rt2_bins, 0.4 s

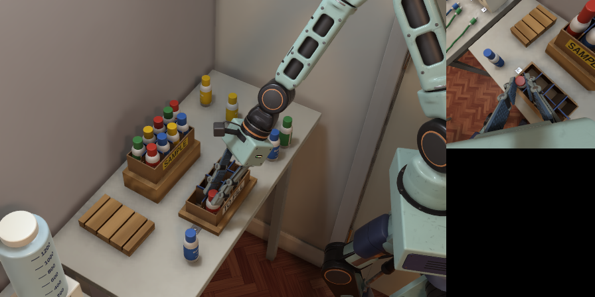R 489 0 103, 40 31 -87, 62 -78 1, 23. Camera 373 817 1153, 8 -67 -74, -99 -15 3

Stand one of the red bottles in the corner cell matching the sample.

0 128 128 128 129 129 128 186
